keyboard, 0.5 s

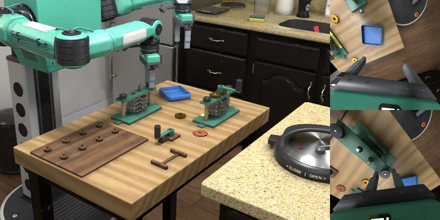R -49 596 1632, 0 100 1, -31 0 95, 39. L 77 496 1853, 0 100 -2, -31 2 95, 110. Base. Camera 699, 1 40 92, 100 -1 0

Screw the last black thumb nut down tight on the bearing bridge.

R> q2 x19
